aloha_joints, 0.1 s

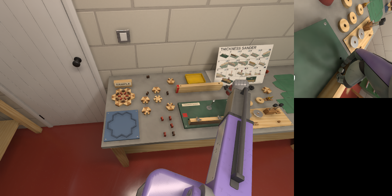R joints 11 82 176 -22 -91 47, 632 -170 48, -52 21 -83, 33 -85 -42, 9, tips 15 28 121, 15 69 123, 7 35 85, -9 31 78, -19 32 70. Torso joints 699. Base. Camera 27 196 831, 57 20 -80, 33 -94 0
[0.196, 1.430, 0.176, -0.386, -1.587, 0.813, 0.10, 0.015, 0.028, 0.121, 0.015, 0.069, 0.123, 0.007, 0.035, 0.085, -0.009, 0.031, 0.078, -0.019, 0.032, 0.070, 0.699, 0.000, 0.000, 0.000]

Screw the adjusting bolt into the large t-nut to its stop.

[0.220, 1.433, 0.189, -0.317, -1.633, 0.759, 0.03, 0.015, 0.031, 0.122, 0.016, 0.062, 0.123, 0.006, 0.036, 0.087, -0.009, 0.031, 0.078, -0.018, 0.033, 0.071, 0.699, 0.000, 0.000, 0.000]
